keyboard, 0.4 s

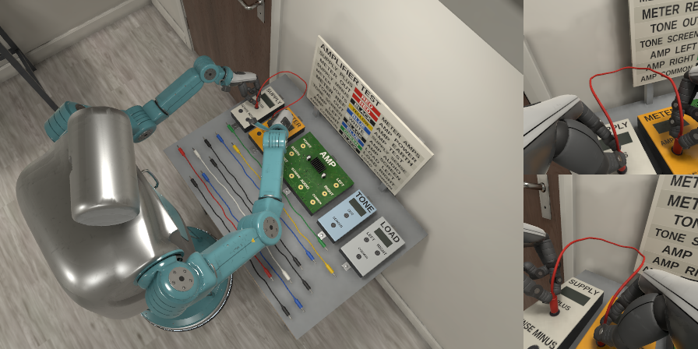R 38 1270 694, -36 84 40, 73 -2 68, 0, tips 17 37 125, 16 54 126, 7 44 67. L -21 1262 774, 36 85 -39, -74 0 -67, 0, tips 15 -37 124, 16 -54 125, 6 -43 72. Base. Camera 1348, 0 93 36, 100 0 0

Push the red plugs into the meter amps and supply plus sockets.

L> a2 f12 middle 0 0 -3
